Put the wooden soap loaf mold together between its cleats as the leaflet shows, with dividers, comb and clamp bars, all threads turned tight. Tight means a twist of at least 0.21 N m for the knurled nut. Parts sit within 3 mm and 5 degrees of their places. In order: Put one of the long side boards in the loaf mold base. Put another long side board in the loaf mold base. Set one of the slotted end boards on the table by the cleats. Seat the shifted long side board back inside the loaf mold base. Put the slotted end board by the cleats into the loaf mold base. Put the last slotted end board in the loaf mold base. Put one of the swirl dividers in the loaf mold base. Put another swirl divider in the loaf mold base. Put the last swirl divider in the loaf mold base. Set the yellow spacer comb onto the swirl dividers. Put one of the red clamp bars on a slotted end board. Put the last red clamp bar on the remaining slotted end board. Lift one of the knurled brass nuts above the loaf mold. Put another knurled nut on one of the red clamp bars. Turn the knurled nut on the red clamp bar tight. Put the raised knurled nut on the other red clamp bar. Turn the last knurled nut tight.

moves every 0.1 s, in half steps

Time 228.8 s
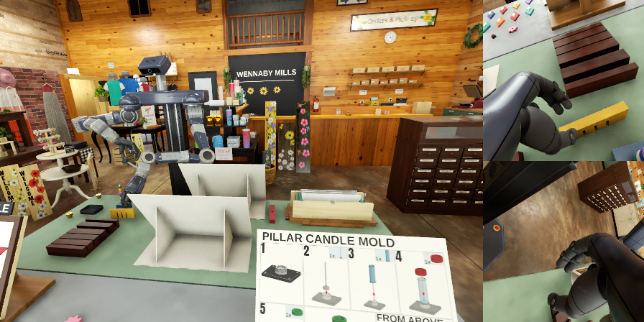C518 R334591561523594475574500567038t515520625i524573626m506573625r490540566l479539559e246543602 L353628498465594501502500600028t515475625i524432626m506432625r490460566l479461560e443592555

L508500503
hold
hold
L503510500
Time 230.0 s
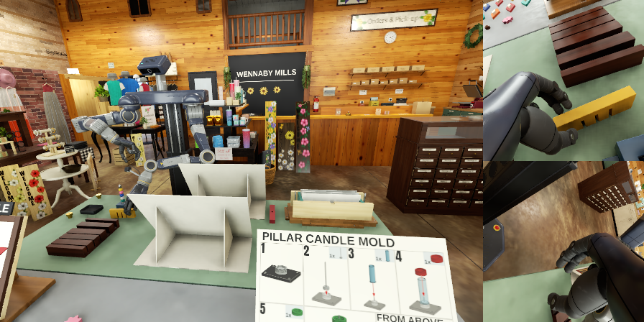C518 R334591561523594475574500567038t515520625i524573626m506573625r490540566l479539559e246543602 L353639498466594501503500600028t515475625i524432626m506432625r490460566l479461560e443594559

hold
hold
Lt500495500i500505500m500505500
Lt500494500i500506500
Lt500494500i500506500m500505500
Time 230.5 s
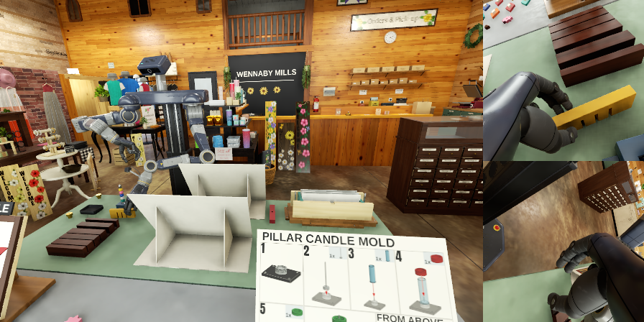C518 R334591561523594475574500567038t515520625i524573626m506573625r490540566l479539559e246543602 L353640498466594501503500600021t515471625i524435626m506435626r490460566l479461560e443594559

Lt500495500i500506500m500505500
Lt500495500i500506500m500505500
Lt500495500i500506500m500505500
Lt500499499i499501499m500506499
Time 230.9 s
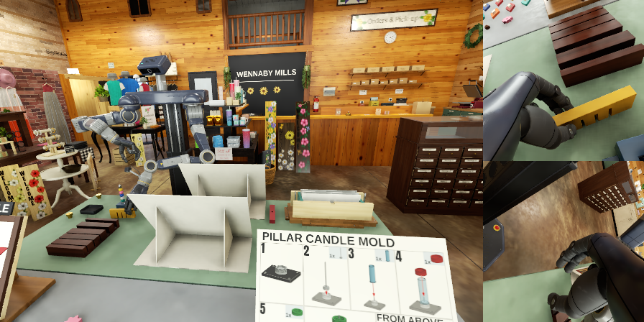C518 R334591561523594475574500567038t515520625i524573626m506573625r490540566l479539559e246543602 L353640498466594501502500600013t515468625i524440626m506440626r490460566l479461560e443594559

Lt501494498i499504499m500502499l500500499
Lt501489496i499505498m500503498r500500498l500500498
Lt501485496i499506498m500503498r500500497l500500497
Lm500504498
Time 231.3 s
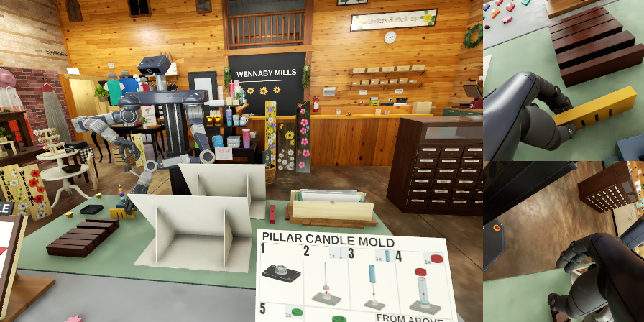C518 R334591561523594475574500567038t515520625i524573626m506573625r490540566l479539559e246543602 L353640498466594501502500600012t515467624i524441626m506440626r490460564l479461558e443594559

L503498503i499507498m500505498r500500497l501499497
Lt501488497r500500497
Ll501499498
Lr500500497l500500498
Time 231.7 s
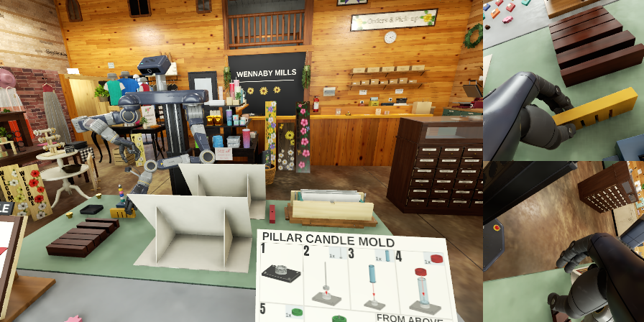C518 R334591561523594475574500567038t515520625i524573626m506573625r490540566l479539559e246543602 L353640498466594501502500600011t515467625i525441626m507440626r490460561l479460555e443594559

R501500499 L501496501
R499502482 L506480500500498500500t502488496r500499497l500500498
R496506460 L514462498500496500500
R494512435e511504449 L534446493500492500500e520492495
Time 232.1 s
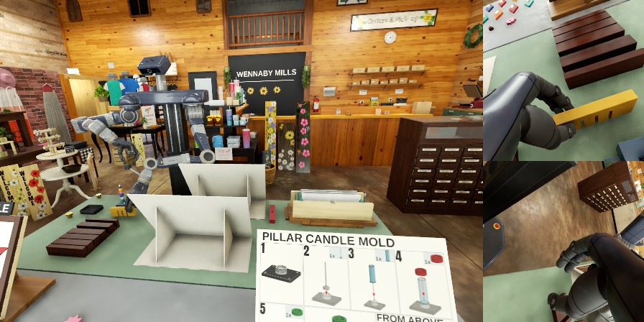C518 R333592558523594475574500567038t515520625i524573626m506573625r490540566l479539559e247544599 L354637498466594500501500600011t515467625i525441626m507440626r490459558l479460553e444594559

R492516418e515504437 L554434488500488500500r499499498l500499499e530490500
R491516408e520506433 L570430484500482500500e532490506
R491516402499500501500e524508432 L579430482500480500500e534490507
R490518403e528508430 L583432481500478500500r500499499l500499499e534490507
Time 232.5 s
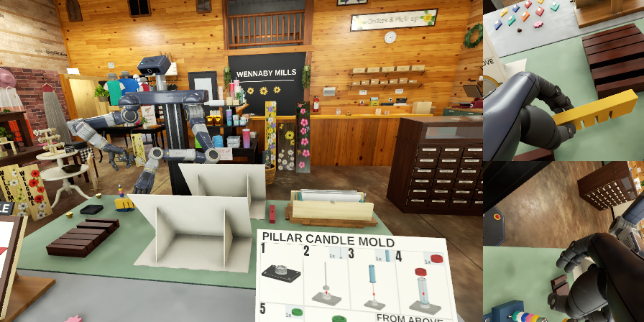C518 R331596536523594475574500568038t515520625i524573626m506573625r490540566l479539559e251545584 L369621494466594496489500599011t515467624i525441626m507440626r490458557l478459552e451592560

R490518403e531506433 L586432481500478500500e532488503
R488518402e537504434 L586434481501478501500e531484501
R488516402e541504432 L587436479500476500500e530482500
R490516406e544502435 L589438478500476500500e528480495
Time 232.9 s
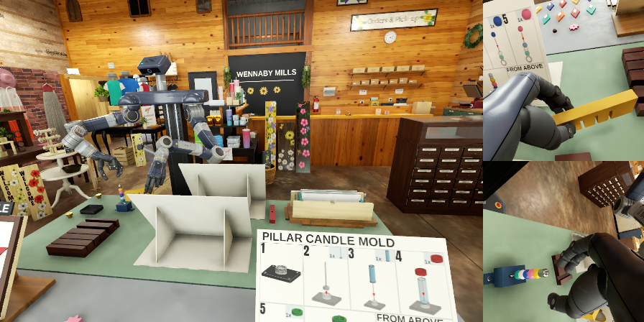C518 R328600514523594475574500568038t515520625i524573626m506573625r490540566l479539559e259547570 L387607489467594490471500596011t515467624i525441626m507440626r490458556l478458551e458589561

R489516412e546502438 L589440478500478500500e528480495
R492512429e543500449 L590442480500476500500e527478494
R493508452 L591444478500476500500e527476494
R497504476 L594448478500476500500e526476495
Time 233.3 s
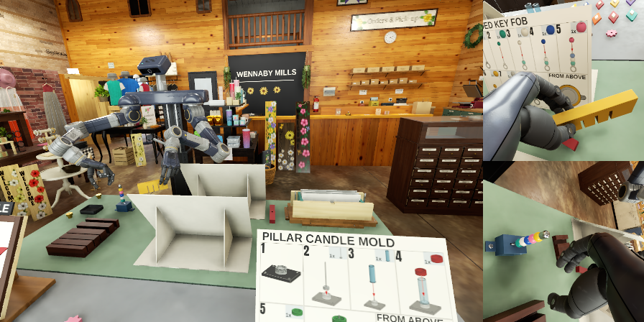C518 R326603497523594475574500568038t515520625i524573626m506573625r490540566l479539559e268547559 L407594484469594484455500589011t515467624i525441626m507440626r490458556l478458551e464585561

R499500496 L594452478500474500500e526476495
L594456478500474500500e526476495
L596460477499474499500e524474497
L597464476499474499500e523474498
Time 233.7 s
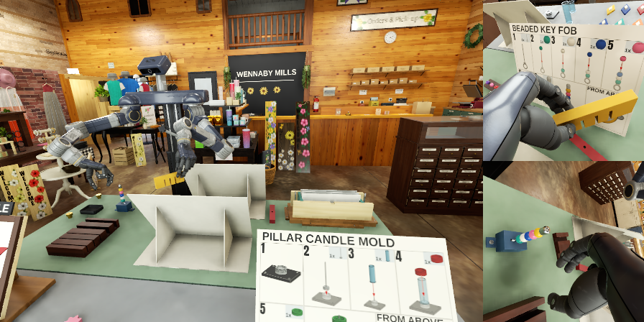C518 R326603497523594474574500567038t515520625i524573626m506573625r490540566l479539559e268547559 L429584478472594478438500579011t515467624i525441626m507440626r490458556l478458551e470579561

L602468474500472500500e521476497
L602470474500472500500e520476495
L600472476499472499500e519476496
L597476478499474499500e517474495
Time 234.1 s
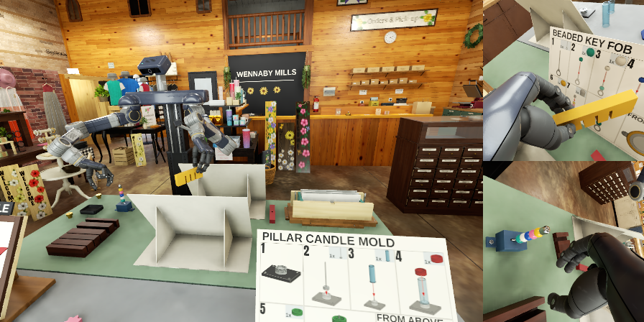C518 R326603496523594474574500567038t515520625i524573626m506573625r490540566l479539559e268547559 L451578472478594473423500564011t515467624i525441626m507440626r490458556l478458551e475574560

L591480478500474500500e514476495
L574484483500480500500e509480492
L551488488499486499500e507484493
L527492494499492499500
